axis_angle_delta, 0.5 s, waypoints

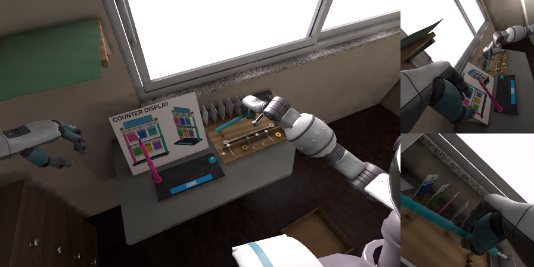R 832 -78 101, 32 -3 -95, 92 27 30, 10, tips 21 42 153, 30 72 155, 5 73 154. L 509 583 419, 15 -16 -98, -68 70 -22, 24, tips 22 -35 154, 30 -80 155, 6 -80 154. Base. Camera 132 279 865, 63 -9 -77, -21 -98 -5

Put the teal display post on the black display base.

right position: -8.9 5.8 9.2; rotation: -0.62 -0.61 0.48 34.7; gripper: 0.0; thumb: 0.4 2.9 -1.2; index: -0.1 -2.0 -0.8; middle: 0.1 -0.8 -0.4
left position: 0.0 0.0 0.0; gripper: 2.5; thumb: 0.0 0.0 0.0; index: 0.0 0.0 0.0; middle: 0.0 0.0 0.0
base: 0.0 0.0 0.0
